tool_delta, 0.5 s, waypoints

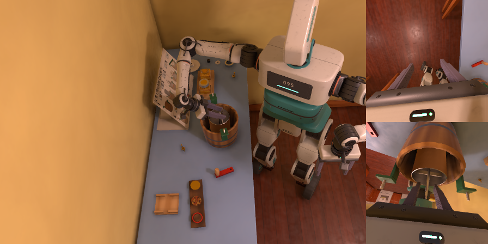R -27 1397 1075, 71 68 15, -21 0 98, 45. L 382 1254 623, 0 100 0, -100 0 4, 90. Base. Camera 1590, -13 79 59, 99 16 0

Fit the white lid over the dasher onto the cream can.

R514499456500511495500 L500500500500500500500 B500500500
